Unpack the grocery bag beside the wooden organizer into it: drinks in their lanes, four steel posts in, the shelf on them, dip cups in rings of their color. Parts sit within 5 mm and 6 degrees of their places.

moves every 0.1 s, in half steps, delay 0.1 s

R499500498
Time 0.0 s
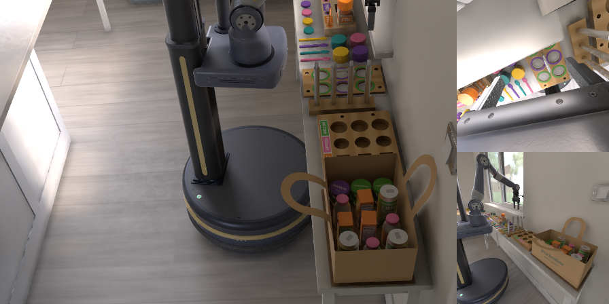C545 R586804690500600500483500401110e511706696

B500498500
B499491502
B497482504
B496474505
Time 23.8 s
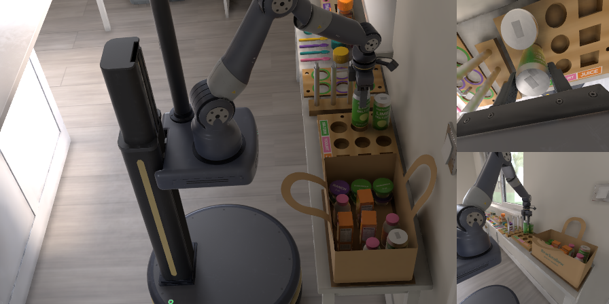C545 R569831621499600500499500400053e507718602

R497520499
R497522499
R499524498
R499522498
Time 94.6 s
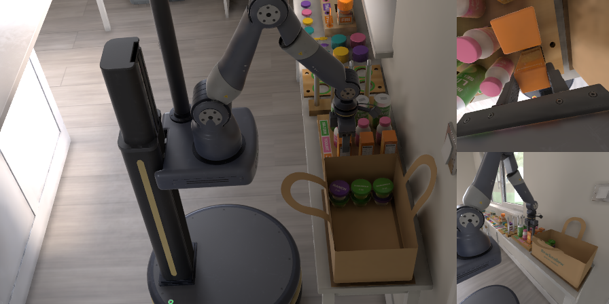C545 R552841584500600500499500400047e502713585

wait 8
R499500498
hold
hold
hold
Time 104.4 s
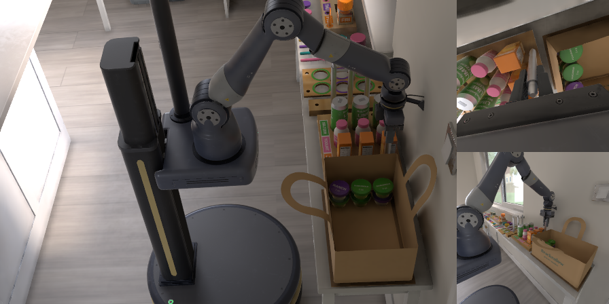C545 R581826570500600501499501400017e511720579

R497518499
R498508501
hold
hold
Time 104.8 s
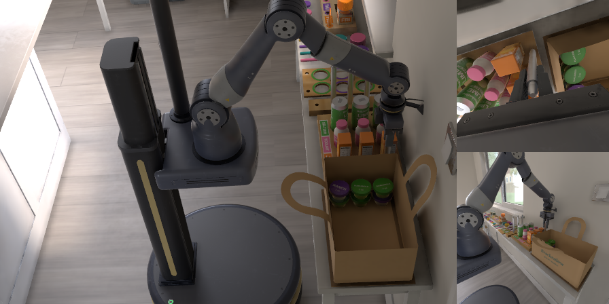C545 R581828570500600500499500400017e512720579

R499504498
R499504498500500500513
hold
hold
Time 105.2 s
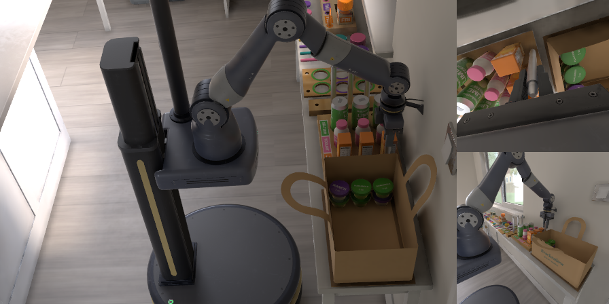C545 R581828570500600500499500400027e512721579

hold
hold
hold
hold
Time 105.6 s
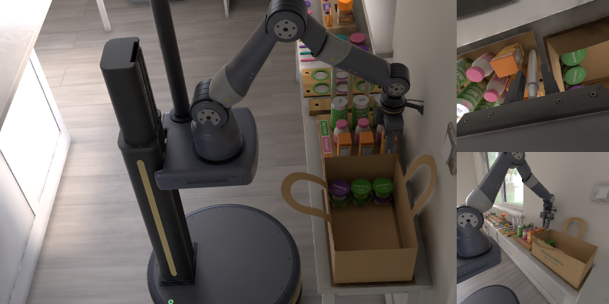C545 R581828570500600500499500400030e512721579

hold
R497498502
hold
hold
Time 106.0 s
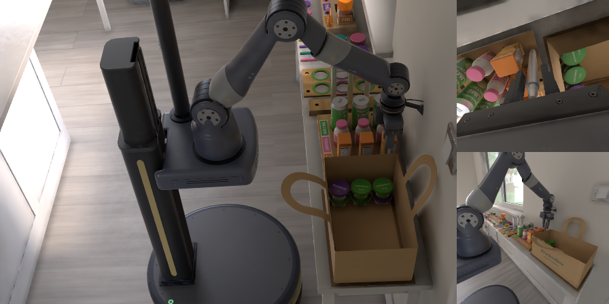C545 R581828571500600500499500400030e512721579

hold
R499474498
R498446501
R497418506
R496402516
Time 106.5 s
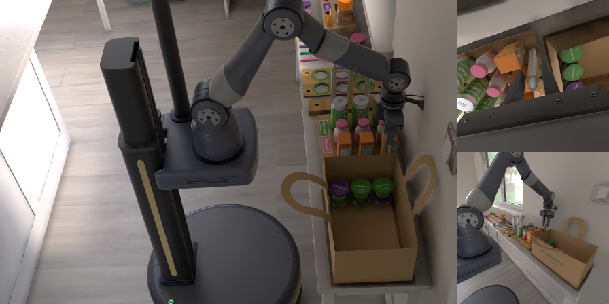C545 R581823571500600500499500400030e510719580

R489408544
R482426576500500500503
R478454601
R476478612
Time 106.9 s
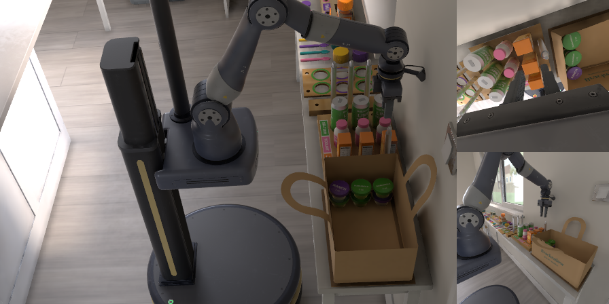C545 R578802583500600500499500400033e499712587

R474488620
R475492619
R475496619
R474498620500500500503
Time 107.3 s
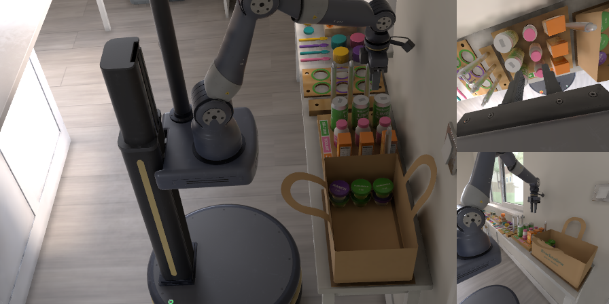C545 R573800610500600500499500400033e495710596

R475502619
R476506621
R477514614
R478524601
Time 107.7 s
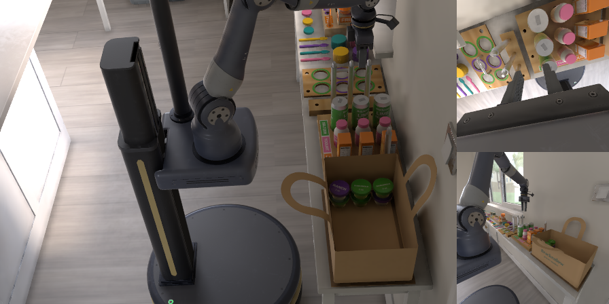C545 R567801637500600499499499400036e496712605

R486530571
R492532537
R495520512
R497506502502500499500
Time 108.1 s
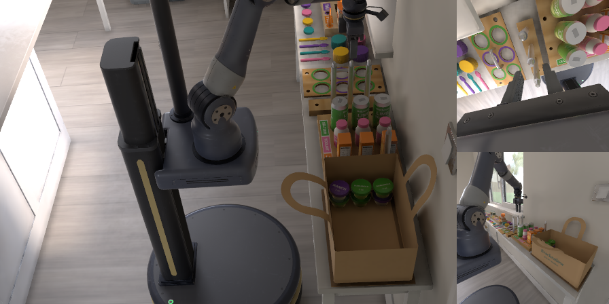C545 R565808650500600499499499400036e498715611

hold
hold
hold
hold
R500498496
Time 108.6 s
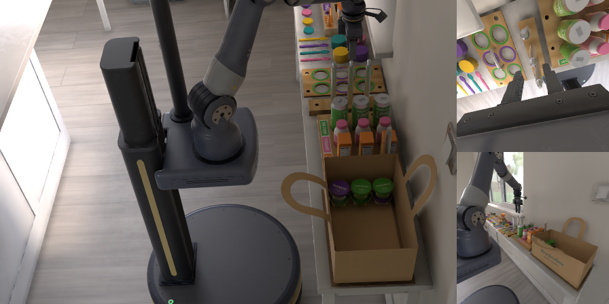C545 R564808650500600500499500400036e498715611

hold
R500498496
hold
R499498498
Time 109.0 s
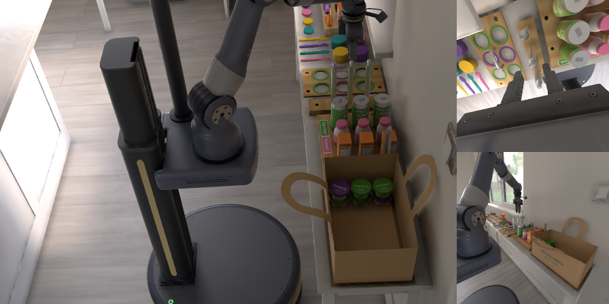C545 R565808650500600500499500400036e498715611

hold
R499508498
R499524498
R499542498
R499554498
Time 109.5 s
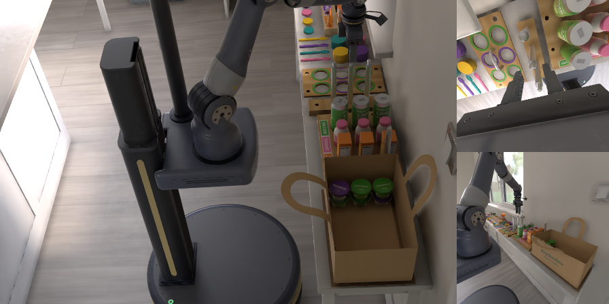C545 R565813650500600500499500400036e499716612

R499560498
R499558498
R497550499
R499534498
